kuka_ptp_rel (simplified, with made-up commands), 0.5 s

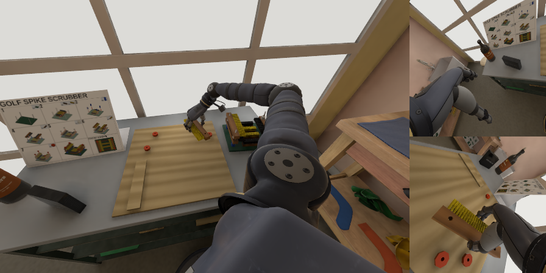R joints 83 80 -97 76 130 -60 -89, 496 -496 104, 13 -5 -99, 39 92 0, 59, tips 15 10 124, 24 84 125, 7 84 125, -10 40 58, -21 40 53. L joints 4 118 36 118 111 -79 43, 400 303 462, 0 0 -100, -100 0 0, 96, tips 15 12 123, 21 -106 124, 4 -106 125, -13 -107 122, -28 -104 102. Torso joints 776. Base. Head -52 44. Camera 100 -65 603, 44 -57 -70, -79 -61 0

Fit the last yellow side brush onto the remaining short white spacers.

R: PTP_REL {A1 2.53, A2 14.03, A3 5.08, A4 3.43, A5 -2.17, A6 -8.73, A7 1.59}
R: GRIP(43.6)
R: SET_ring({ring_x -0.9, ring_y 1.6, ring_z -1.4})
L: PTP_REL {A1 0.03, A2 0.05, A3 0.03, A4 0.04, A5 0.04, A6 -0.01, A7 0.06}
